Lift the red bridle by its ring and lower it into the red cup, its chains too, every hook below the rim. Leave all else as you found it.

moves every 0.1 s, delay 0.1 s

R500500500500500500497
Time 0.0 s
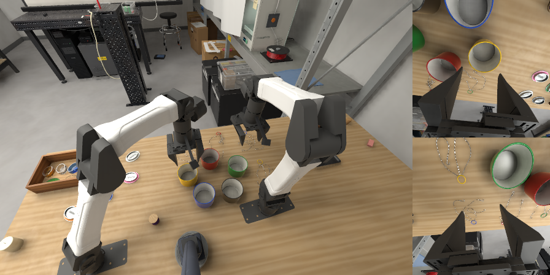C550 R548641357498600501404498473075 L485641333502600499403501475075

R494502507501501500500 L497500503500499500500
R485505518502503500493 L493500506500497500500
R474508533502505499500 L487500511500495500500
R464510548501506497493 L481500517500493500500
R458513558501507496500 L477501521500491500500
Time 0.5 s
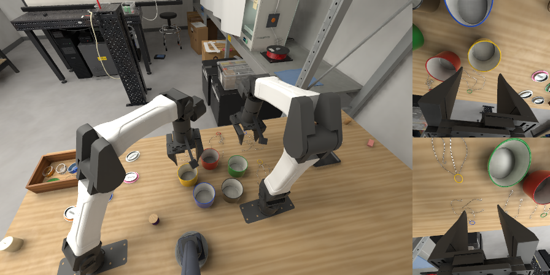C550 R545642360498600499403498474058 L484641334502600499404501474075

R456515559499507495493 L475501522500490500500
R458519553496507494500 L475501520500491500500
R461523547494506494493 L475501519500491500500
R463529541492506493500 L475500518500491500500
R464536539493506494497 L475499517500491500500
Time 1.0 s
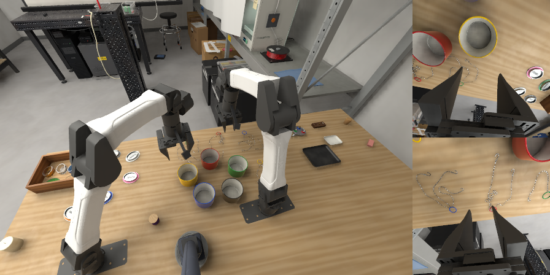C550 R528648382500600497402500478044 L475641341502600499407501463075

R469539535496505495500 L474499517500491500500
R476539528499504496500 L474499517500491500500
R486533517500503497500 L476499515500492500500
R493527511501502498500 L480499513500493500500
R498521508502501498500 L486498509
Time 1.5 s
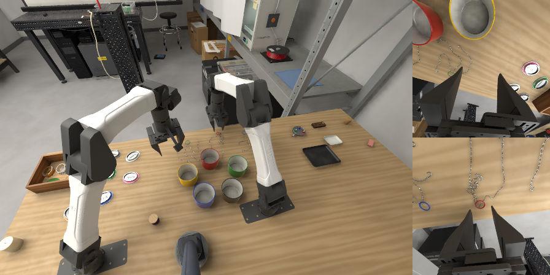C550 R518659393502600493402501482041 L467642346502600499411501454075

R500517505502501498500
R502516502
hold
R503513499499501497500
hold
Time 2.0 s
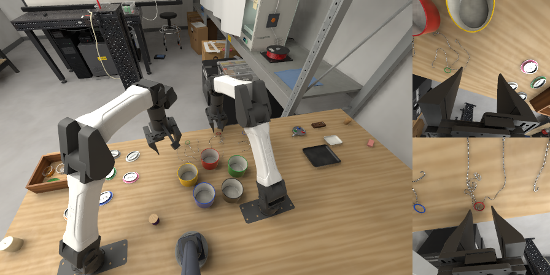C550 R518663393502600493402501482041 L464642348501600499413501451075

hold
R503508505502501498500
R506506509505502499500
R509506511507502500500
R511505511508503500500
R511506509507503500500
R510507508506503500500
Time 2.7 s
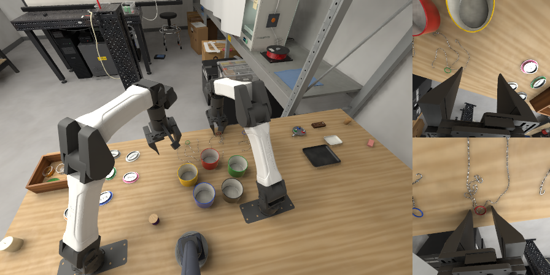C550 R519666393502600493401501483041 L464642348501600499413501451075

R509512506503502499500
R510518503501502498500
R510520502500502497460
hold
hold
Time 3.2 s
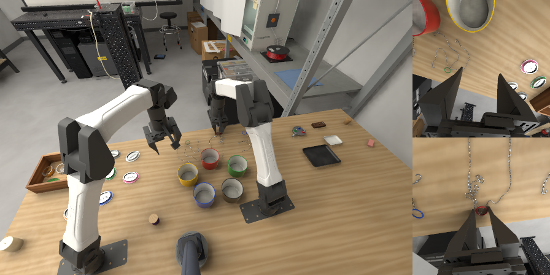C550 R520666393501600495401500484024 L464642348501600499413501451075

R508520501499501497500
hold
hold
hold
hold
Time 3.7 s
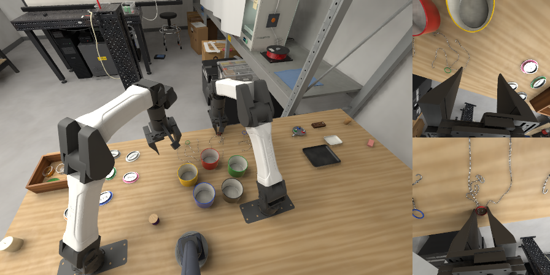C550 R520666393501600495401500484023 L464642348501600499413501451075

hold
hold
hold
hold
hold
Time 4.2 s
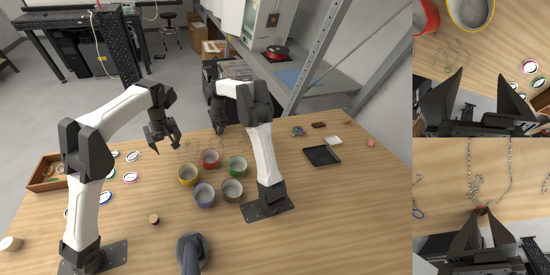C550 R520666393501600495401500484023 L464642348501600499413501451075

hold
hold
hold
hold
hold
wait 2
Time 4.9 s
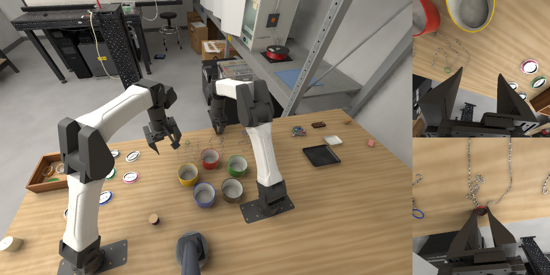C550 R520666393501600495401500484023 L464642348501600499413501451075

hold
hold
hold
hold
hold
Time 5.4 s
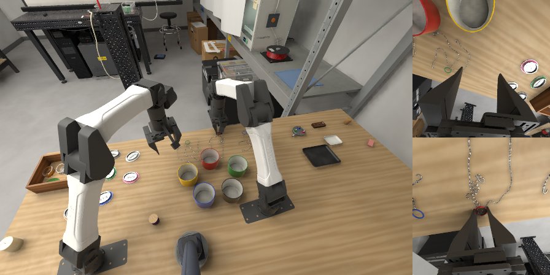C550 R520666393501600495401500484023 L464642348502600499413501451075

R507507504503501499500
R506492506508501501500
R506469507514500503500
R505446508519500505500
R505424510523498506500
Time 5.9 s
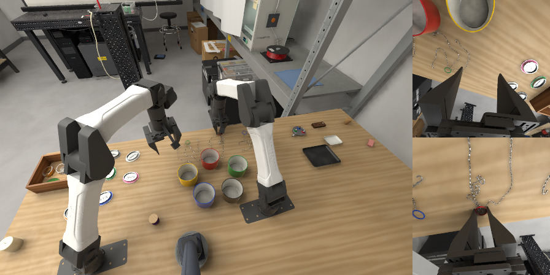C550 R520665392500600498401500485023 L464642348502600499413501451075

R503411512526496508500
R504411509525495508500
R504420503520495507500
R501433491514495506500
R497441479509495506500
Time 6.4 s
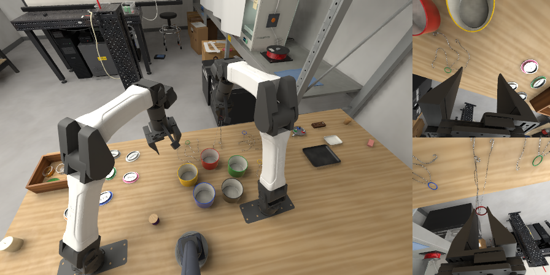C550 R520638395490597524402494481023 L464642348502600499413501451075

R493440466508495507500
R488434457508496509500
R482426451510497511500
R480423447510499513500
R482435442505500512500
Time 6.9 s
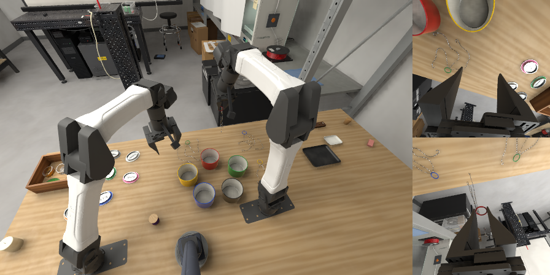C550 R517619385481592535404490475023 L464642348502600499413501451075

R485451438500500511500
R487467433495500508500
R488478432491499506500
R488486435490498505500
R490492439489498504500
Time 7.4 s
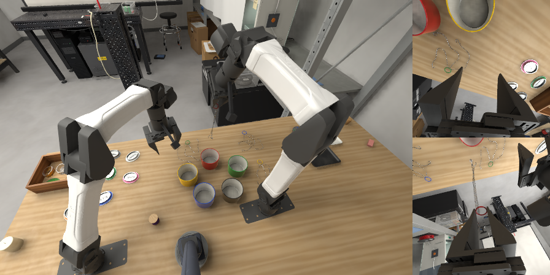C550 R511603367471588538406481471023 L464641348502600499413501451075

R493496446490498503500
R495499452490499502500
R497501461492499501500
R497501468493499501500
hold
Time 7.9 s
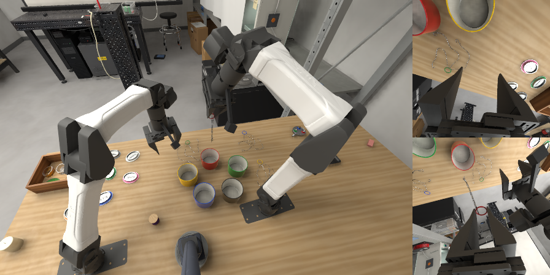C550 R507601352467589531408477469023 L464641348502600499413501451075

R501500482496500501500
hold
hold
hold
hold
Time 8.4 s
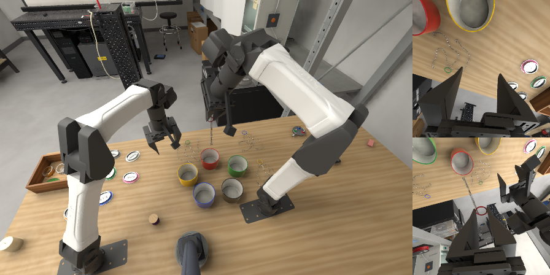C550 R507602350467590529408476469023 L464641348502600499413501451075

hold
hold
hold
hold
hold
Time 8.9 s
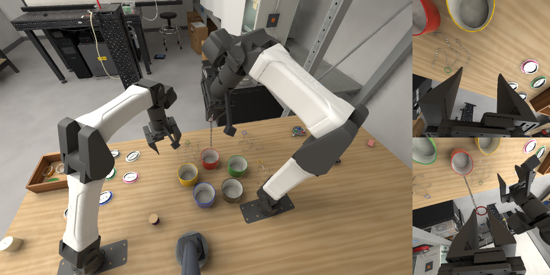C550 R507602350467590529408476470023 L464641348502600499413501451075

hold
hold
hold
hold
hold
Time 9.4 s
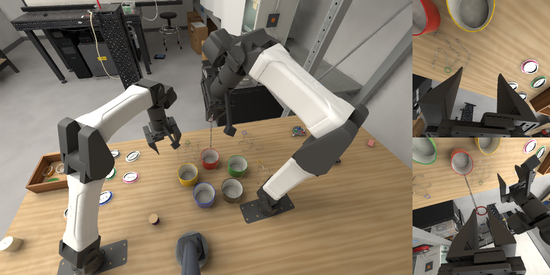C550 R507602350467590529408476470023 L464641348502600499413501451075

hold
hold
hold
hold
hold
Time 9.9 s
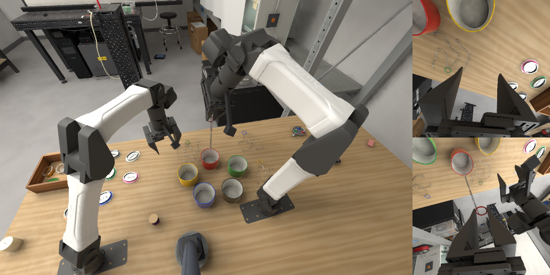C550 R507602350467590529408476470023 L464641348502600499413501451075

hold
hold
hold
hold
R499501496501500501500
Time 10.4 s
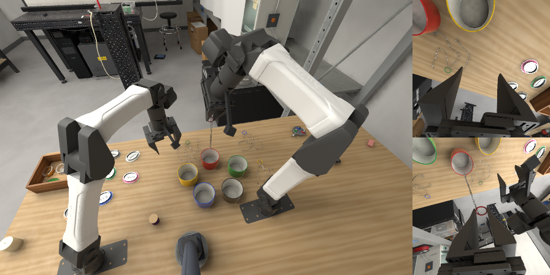C550 R507602350467590529408476470023 L464641348502600499413501451075

R496505501504501501500
R493515505506502500500
R491527510508503499500
R491540512508503496500
R493551513506502494500
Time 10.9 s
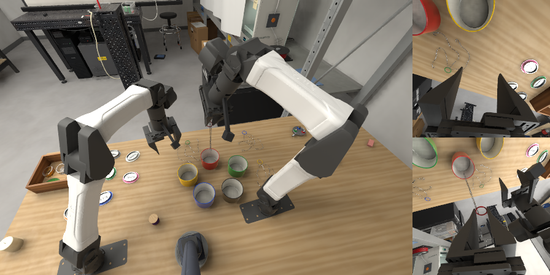C550 R506608349469591529407479469023 L464641348502600499413501451075

R495561513504502492500
R497567514503501491500
R498571515502500490500
R498574515501498488500
R498576514501496488500
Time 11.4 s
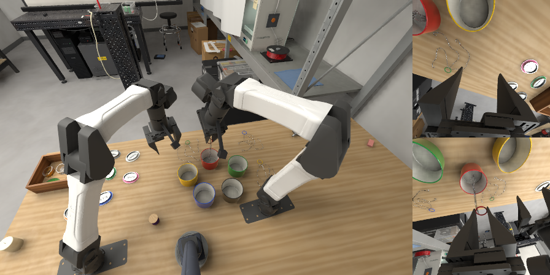C550 R507631349482595526405490470023 L464641348502600499413501451075

R498574511501494489500
R499565506502495492500
R499554504503496495500
R500541502503497497500
R502530500502498498500
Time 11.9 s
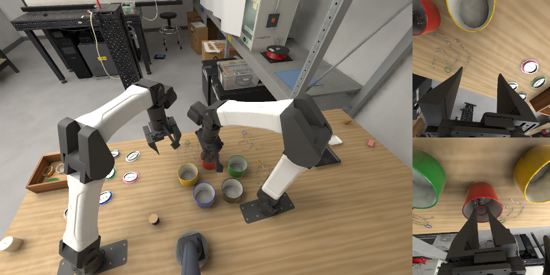C550 R508655349494598521406501466023 L464641348502600499413501451075

R502520501502498498500
hold
hold
hold
hold
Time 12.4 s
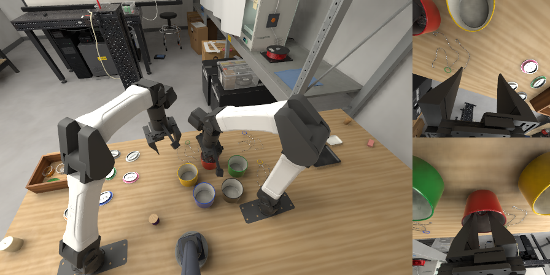C550 R509659348494598521406501466023 L464641348502600499413501451075

hold
hold
hold
hold
hold
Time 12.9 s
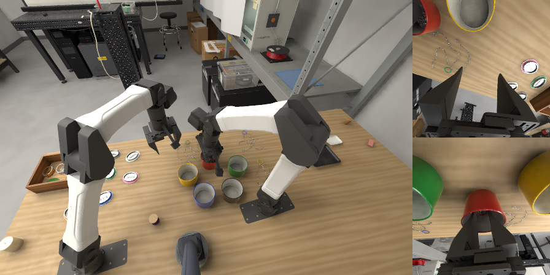C550 R509659348494598521406501466023 L464641348502600499413501451075

hold
hold
hold
hold
hold
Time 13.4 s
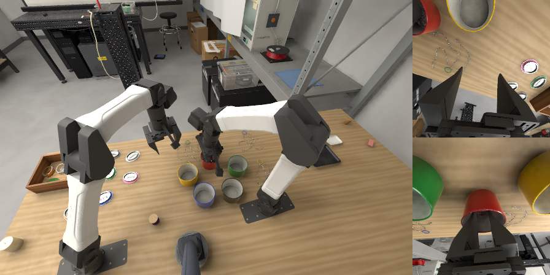C550 R509659348494598521406501466023 L464641348502600499413501451075

hold
hold
hold
hold
hold
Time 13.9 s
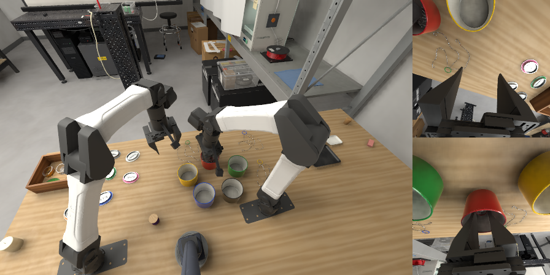C550 R509659348494598521406501466023 L464641348502600499413501451075

hold
hold
hold
hold
hold
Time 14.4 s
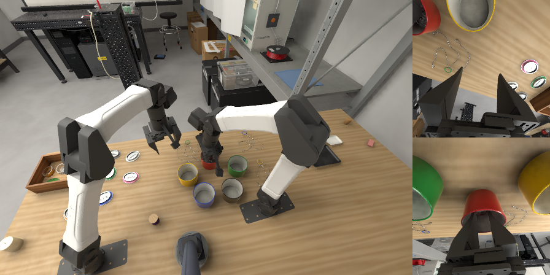C550 R509659348494598521406501466023 L464641348502600499413501451075

hold
hold
hold
hold
hold
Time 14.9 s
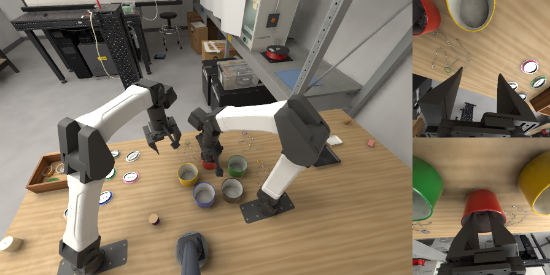C550 R509659348494598521406501466023 L464641348502600499413501451075

hold
hold
hold
hold
hold
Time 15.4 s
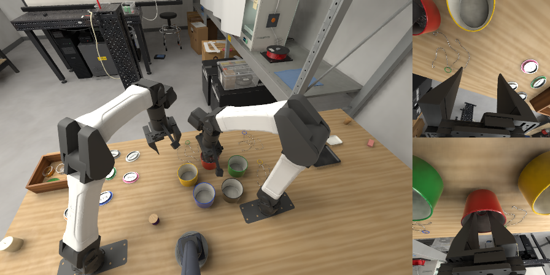C550 R509659348494598521406501466023 L464641348502600499413501451075

hold
hold
hold
hold
hold
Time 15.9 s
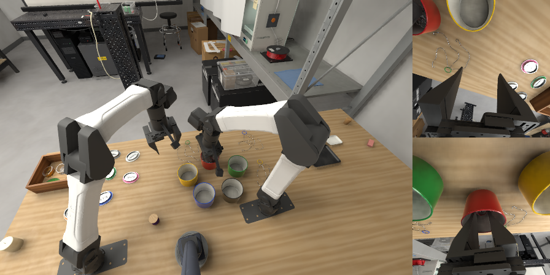C550 R509659348494598521406501466023 L464641348502600499413501451075

hold
hold
hold
hold
hold
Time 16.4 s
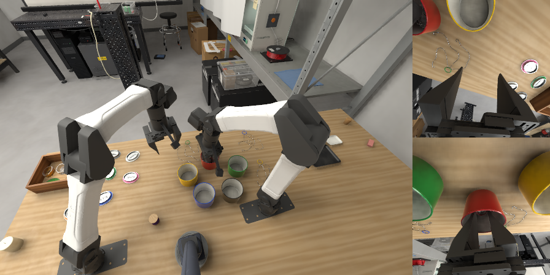C550 R509659348494598521406501466023 L464641348502600499413501451075

hold
hold
hold
hold
hold
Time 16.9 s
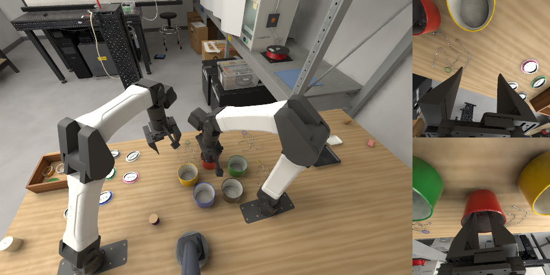C550 R509659348494598521406501466023 L464641348502600499413501451075

hold
hold
hold
hold
hold
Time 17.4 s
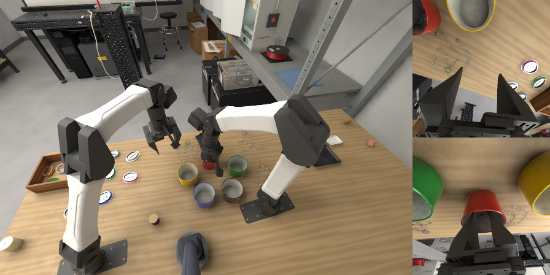C550 R509660348494598521406501466023 L464641348502600499413501451075

hold
R503507501501499497510
R505504499500499497505
R508495496499499496500
R511482492498499495500
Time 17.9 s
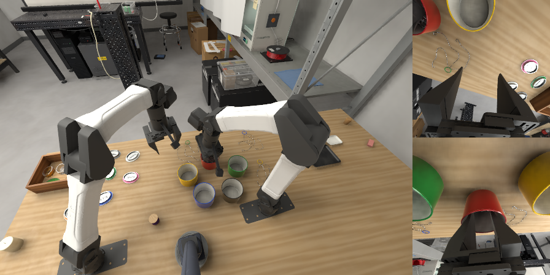C550 R509660348494598521406502466028 L464641348502600499413501451075

R514461490497499494500
R514439491498499494500
R508423496500499497500
R505421498502499499500
R504439499
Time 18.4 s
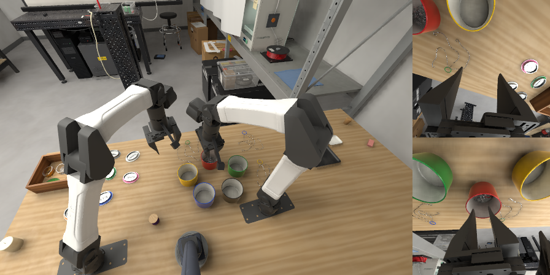C550 R510649348496598519406503465028 L464641348502600499413501451075

R504462499
R506482498498499495500
hold
R506500498
hold
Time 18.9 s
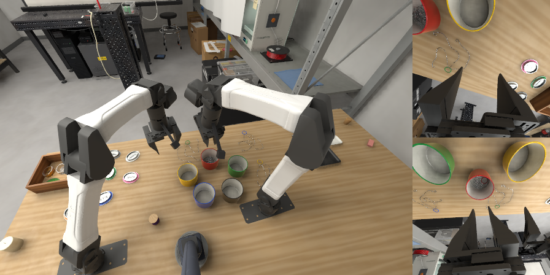C550 R508633349494598521406502466028 L464641349502600499413501451075

hold
hold
hold
hold
hold
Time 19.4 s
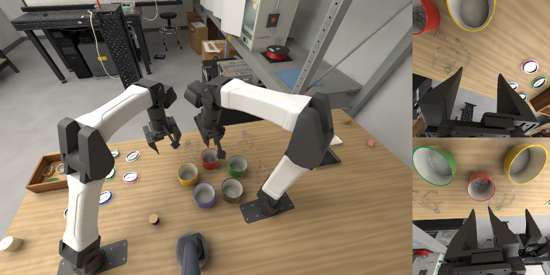C550 R509633348495598520406502466028 L464641349502600499413501451075

hold
hold
hold
hold
hold
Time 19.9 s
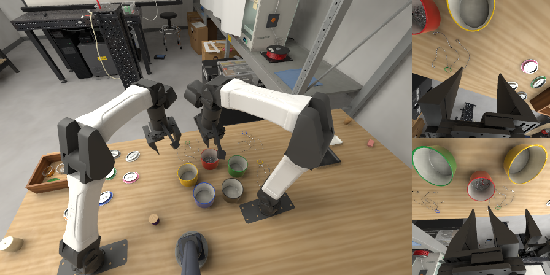C550 R509633348495598520406502466028 L464641349502600499413501451075

done
